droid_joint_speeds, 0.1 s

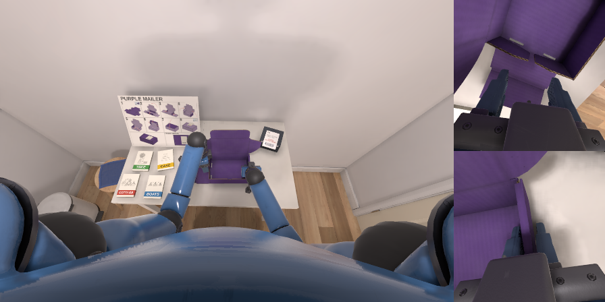R joints -20 -6 88 -15 -47 25, 502 -106 829, 60 2 -80, 3 -100 -1, 22. L joints -12 7 94 1 -100 -62, 479 126 900, 2 -2 -100, -96 -26 -1, 61. Torso joints 789. Base. Camera 99 2 1698, 50 1 -87, 3 -100 0

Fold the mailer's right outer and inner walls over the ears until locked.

[0.00, 0.02, -0.03, 0.00, 0.00, 0.01, 0.90, 0.25, -0.05, 0.03, 0.02, 0.08, 0.41, 0.51, 0.001, -0.001, -0.002, -0.01]
